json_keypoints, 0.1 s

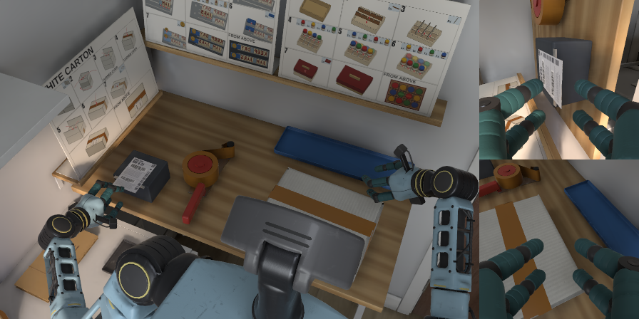R 607 10 1092, 27 71 -65, 93 -36 0, 30, tips 19 -23 131, 19 23 131, -19 23 131, -19 -23 131. L 320 616 960, 90 11 -42, -41 -5 -91, 30, tips 19 23 131, 19 -23 131, -19 -23 131, -19 23 131. Base. Camera -207 -102 1993, 58 35 -74, 51 -86 -1
{"right": {"points": [574.0, -75.3, 1169.8, 583.6, 19.2, 1092.4, 630.0, 1.4, 1092.4], "thumb": [18.7, -22.8, 130.9], "index": [18.6, 23.2, 131.3], "middle": [-18.6, 22.7, 131.3], "ring": [-18.6, -22.8, 131.3]}, "left": {"points": [212.0, 603.5, 1010.2, 310.1, 615.0, 937.6, 330.7, 617.3, 983.0], "thumb": [18.7, 22.7, 130.7], "index": [18.6, -23.4, 131.4], "middle": [-18.6, -22.5, 130.8], "ring": [-18.6, 22.9, 131.0]}, "base": [0.0, 0.0, 0.000]}

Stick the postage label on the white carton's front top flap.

{"right": {"points": [573.8, -75.1, 1170.0, 583.5, 19.3, 1092.6, 629.8, 1.6, 1092.6], "thumb": [18.7, -22.4, 131.1], "index": [18.6, 22.8, 131.5]}, "left": {"points": [229.4, 606.9, 1002.0, 327.9, 618.0, 929.9, 348.3, 620.2, 975.3], "middle": [-18.6, -21.9, 130.6]}, "base": [-0.1, 0.0, 0.000]}
